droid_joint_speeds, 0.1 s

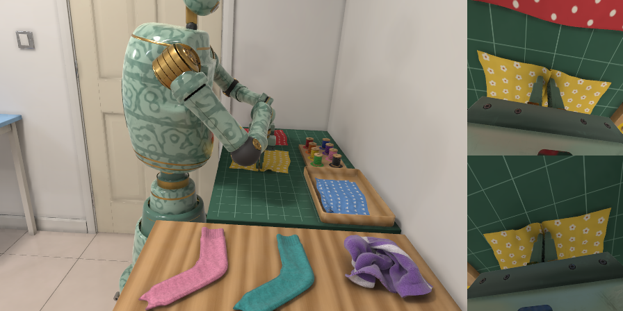R joints 48 4 -75 100 88 -130 42, 335 44 13, 0 1 -100, -100 6 0, 2. L joints 40 54 -62 124 87 -109 4, 345 233 13, 0 0 -100, 100 -6 0, 11. Torso joints 310. Base. Camera 270 -1186 521, -3 93 -36, 100 5 4

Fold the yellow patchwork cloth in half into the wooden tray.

[0.00, 0.00, 0.00, 0.00, 0.00, 0.00, 0.00, 1.00, -0.01, 0.01, 0.00, 0.02, -0.02, 0.01, 0.01, 0.95, 0.000, 0.000, 0.000, 0.00]
